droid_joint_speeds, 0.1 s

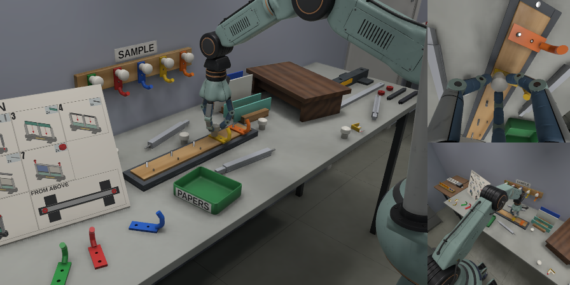R joints -14 57 62 -3 55 -169, 610 155 69, -1 -1 -100, -100 -8 1, 30, tips 0 -23 146, 20 12 147, -20 11 147. Torso joints 279. Base. Camera -409 860 662, 73 -50 -47, -55 -83 4

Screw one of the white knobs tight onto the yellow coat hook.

[0.00, 0.00, 0.00, 0.00, 0.00, 0.25, 0.83, 0.000, 0.015, 0.005, 0.025, 0.005, 0.006, 0.000, 0.000, 0.000, 0.000, 0.000, 0.000, 0.00]
